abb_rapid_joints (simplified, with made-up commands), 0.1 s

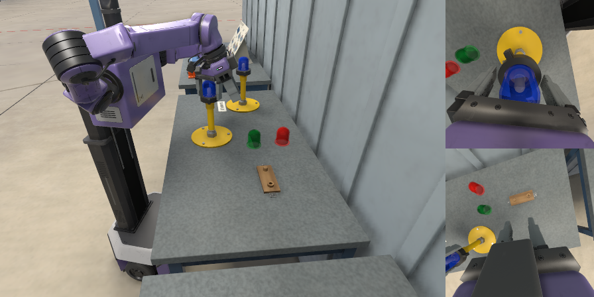R joints 143 45 60 109 -47 -85 71, 517 -159 1103, 41 8 -91, 19 -98 0, 36. L joints 84 48 110 131 -34 -132 -161, 353 127 978, 0 0 -100, -93 37 0, 94. Torso joints 696. Base. Camera 644 -917 1418, -18 81 -56, 98 20 -3
T_ROB_R: MoveAbsJ [142.7,45.1,59.9,109.4,-46.5,-85.1,70.7], v10, fine, tool0;
T_ROB_R: g_MoveTo 35.8;
T_ROB_L: MoveAbsJ [84.2,48.4,110.1,130.9,-34.4,-131.6,-161.0], v10, fine, tool0;
T_ROB_L: g_MoveTo 93.8;
Set_torso [695.9];
Set_base [0.0,0.0,0.0];

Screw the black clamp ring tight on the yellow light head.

T_ROB_R: MoveAbsJ [142.8,45.1,59.9,109.5,-46.5,-85.1,70.7], v10, fine, tool0;
T_ROB_L: MoveAbsJ [88.0,48.5,108.6,130.4,-32.3,-130.6,-155.0], v200, fine, tool0;
